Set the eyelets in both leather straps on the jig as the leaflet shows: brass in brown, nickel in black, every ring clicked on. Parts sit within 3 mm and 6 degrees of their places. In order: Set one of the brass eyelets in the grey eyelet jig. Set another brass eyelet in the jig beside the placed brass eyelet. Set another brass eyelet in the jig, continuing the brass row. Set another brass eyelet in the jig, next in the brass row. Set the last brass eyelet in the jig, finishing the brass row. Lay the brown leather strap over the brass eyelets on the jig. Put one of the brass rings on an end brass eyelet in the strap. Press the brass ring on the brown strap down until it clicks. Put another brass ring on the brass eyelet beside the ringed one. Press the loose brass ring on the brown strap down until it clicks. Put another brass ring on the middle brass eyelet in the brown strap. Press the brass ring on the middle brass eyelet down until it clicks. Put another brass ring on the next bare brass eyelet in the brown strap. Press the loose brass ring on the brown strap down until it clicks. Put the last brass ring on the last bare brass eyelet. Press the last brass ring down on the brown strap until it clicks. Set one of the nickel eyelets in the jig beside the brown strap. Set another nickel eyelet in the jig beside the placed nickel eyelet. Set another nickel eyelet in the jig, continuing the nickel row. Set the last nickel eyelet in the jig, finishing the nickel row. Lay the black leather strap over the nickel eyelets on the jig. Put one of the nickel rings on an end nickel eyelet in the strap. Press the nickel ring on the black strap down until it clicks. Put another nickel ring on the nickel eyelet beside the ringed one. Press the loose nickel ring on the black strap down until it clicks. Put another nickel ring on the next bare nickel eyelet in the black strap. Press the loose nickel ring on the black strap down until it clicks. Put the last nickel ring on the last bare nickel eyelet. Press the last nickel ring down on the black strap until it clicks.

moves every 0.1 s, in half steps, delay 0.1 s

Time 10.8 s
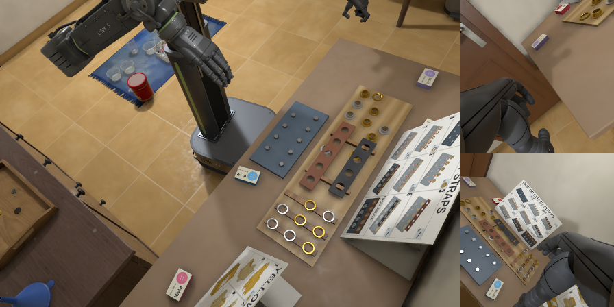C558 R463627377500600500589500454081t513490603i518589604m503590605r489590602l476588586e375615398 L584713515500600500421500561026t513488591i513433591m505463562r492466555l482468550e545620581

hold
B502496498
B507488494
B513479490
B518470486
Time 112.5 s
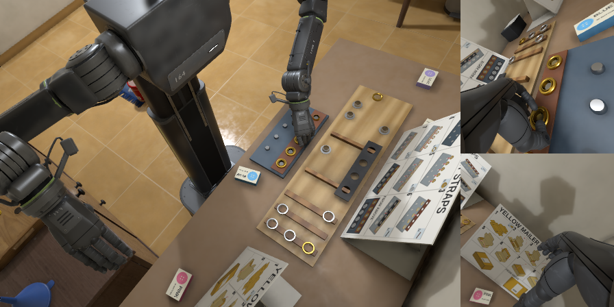C558 R421627284500600500573500432081t513490603i518589604m503590605r489590602l476588586e342615326 L516725389501600499488501599009t514476590i515445591m506463562r492467555l482467550e536647475

L509462507t500514503i497483503
L520434514t500512499i500495497
L547422529t500503496i501502495
L583434550t499498496
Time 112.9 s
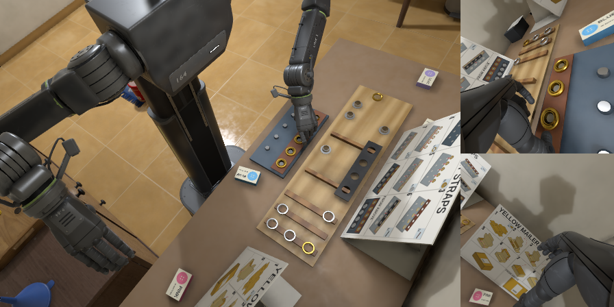C558 R422627284500600500573500432081t513490603i518589604m503590605r489590602l476588586e342615326 L518720390501600500488500599032t514490594i512428595m506463562r492467555l482467550e537643477

L617456567
L636476577i500502500
L641490579t500499500i500501500
L636498577
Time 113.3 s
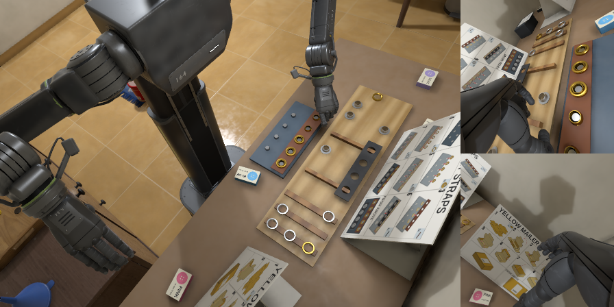C558 R422627284500600500573500432081t513490603i518589604m503590605r489590602l476588586e342615326 L537711400500600500489500599027t513488591i513433592m506463562r492467555l482467550e540628485

L628500571
L620500568
L617500565
L617504567500498500500
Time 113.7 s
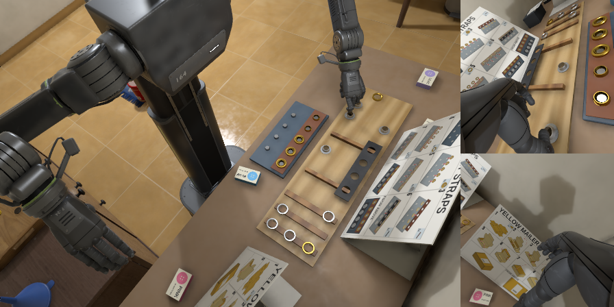C558 R422627284500600500573500432081t513490603i518589604m503590605r489590602l476588586e342615326 L558711412500600500488500599027t513488591i513433591m506463562r492467555l482467550e540619488

L625510570
L624522568
L613536562497500499500
L587548548
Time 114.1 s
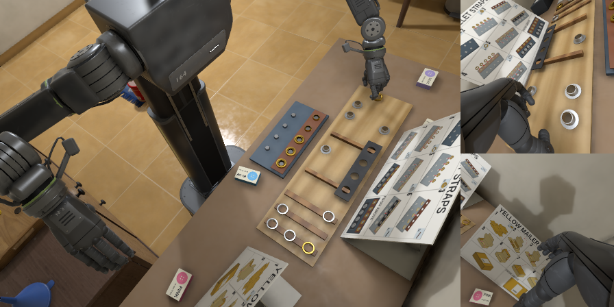C558 R422627284500600500573500432081t513490603i518589604m503590605r489590602l476588586e342615326 L578714423499600501487499599027t513488591i513433591m506463562r492467555l482467550e541620487

L553554531
L523550515
L506532504
L498516501
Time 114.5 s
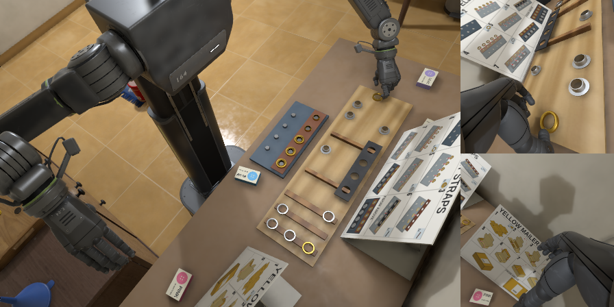C558 R422627284500600500573500432081t513490603i518589604m503590605r489590602l476588586e342615326 L588721428500600500487500599027t513488591i513433591m506463562r492467555l482467550e542628482

hold
hold
hold
hold
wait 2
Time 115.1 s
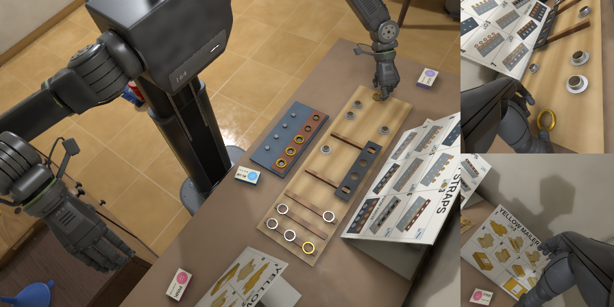C558 R422627284500600500573500432081t513490603i518589604m503590605r489590602l476588586e342615326 L588723428500600500487500599027t513488591i513433591m506463562r492467555l482467550e542630481

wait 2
L497514499
L497526499t500497500i500503500
L497532499t501495500i501505500
L498526501
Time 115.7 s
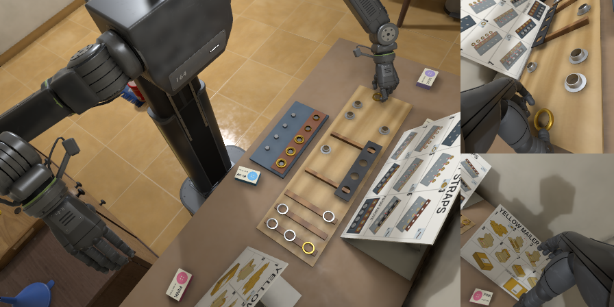C558 R422627284500600500573500432081t513490603i518589604m503590605r489590602l476588586e342615326 L588726428500600500488500599025t513487591i513435592m506463562r492467555l482467550e542631480

L498518501i501505500
L499510503i500505500
Lt500499500i500505500
Lt500502500i500501500
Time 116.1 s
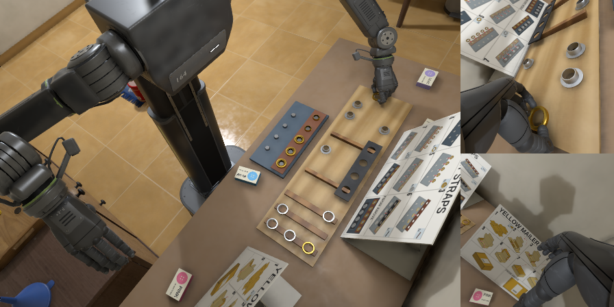C558 R422627284500600500573500432081t513490603i518589604m503590605r489590602l476588586e342615326 L588729428500600500487500599019t514483591i514440591m506463562r492467555l482467550e541634478

Lt500499499i501502499
Lt500497499i501503499m500500498r500500498l501500498
Lt500496499i501505499m500500497
Lt500496499r500500497
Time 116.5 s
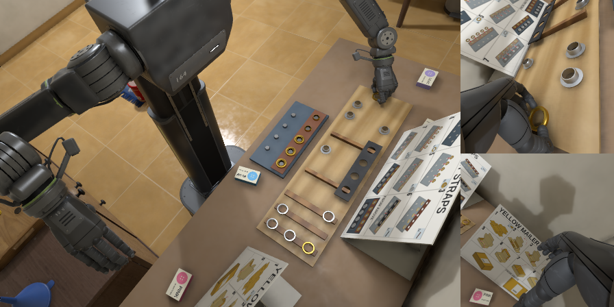C558 R422627284500600500573500432081t513490603i518589604m503590605r489590602l476588586e342615326 L588729428500600500487500599018t514483590i515441591m506463561r492467554l482467549e541634478

Lm500500497l500500498
Lr500500498
L498492501t500496498i500506498m500500498
L498484501t500495498m500500498r500499498l500499498
L500468500t501494498i501507497m500500497
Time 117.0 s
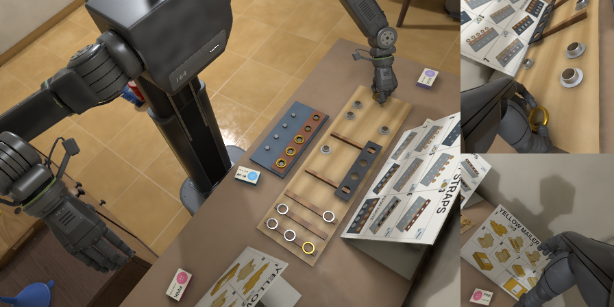C558 R422627284500600500573500432081t513490603i518589604m503590605r489590602l476588586e342615326 L588729428500600500487500599017t514482591i514441592m506463557r492467552l482467547e541634478

L498452501
L485430495500498500500t500494498i501508497m500500498r500500498l500499498
L465416488500494500500
L427424470500490500500m500499498r500499498
